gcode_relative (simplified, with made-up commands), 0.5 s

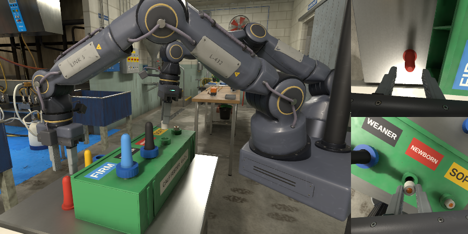R 370 331 202, 5 11 -99, 92 -39 0, 21. L 380 651 118, 0 0 -100, -84 -54 0, 46. Base. Camera -215 736 382, 77 -59 -23, -61 -79 0

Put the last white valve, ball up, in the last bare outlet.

T1 G91 G1 X-0.2 Y0.2 Z-24.2 A0.0 B0.0 C0.0 S15.1
